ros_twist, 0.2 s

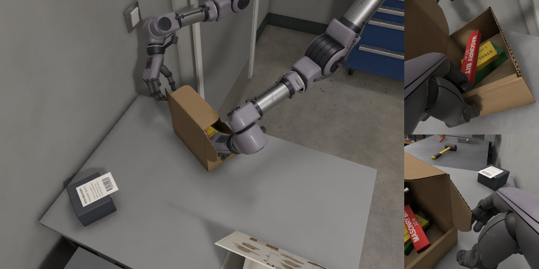R 588 -167 143, -17 47 -87, 94 35 0, 41, tips 15 19 124, 23 76 125, 5 74 126, -11 40 66, -27 38 60. L 567 112 48, 3 -5 -100, -26 96 -6, 3, tips 11 -37 124, 21 -53 125, 5 -58 123, -12 -43 56, -28 -40 51. Base. Camera 977 649 1012, -33 -53 -78, -81 59 -5

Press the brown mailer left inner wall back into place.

right_twist: {linear: {x: -0.118, y: 0.061, z: -0.019}, angular: {x: 0.00, y: 0.00, z: 0.00}}
right_gripper: {position: 0.040}
right_thumb: {thumb_x: 0.000, thumb_y: 0.000, thumb_z: 0.000}
right_index: {index_x: 0.000, index_y: 0.000, index_z: 0.000}
right_middle: {middle_x: 0.000, middle_y: 0.000, middle_z: 0.000}
right_ring: {ring_x: 0.000, ring_y: 0.000, ring_z: 0.000}
right_little: {little_x: 0.000, little_y: 0.000, little_z: 0.000}
left_twist: {linear: {x: 0.000, y: 0.000, z: 0.000}, angular: {x: 0.00, y: 0.00, z: 0.00}}
left_gripper: {position: 0.000}
left_thumb: {thumb_x: 0.000, thumb_y: 0.000, thumb_z: 0.000}
left_index: {index_x: 0.000, index_y: 0.000, index_z: 0.000}
left_middle: {middle_x: 0.000, middle_y: 0.000, middle_z: 0.000}
left_ring: {ring_x: 0.000, ring_y: 0.000, ring_z: 0.000}
left_little: {little_x: 0.000, little_y: 0.000, little_z: 0.000}
cmd_vel: {linear: {x: 0.000, y: 0.000}, angular: {z: 0.00}}
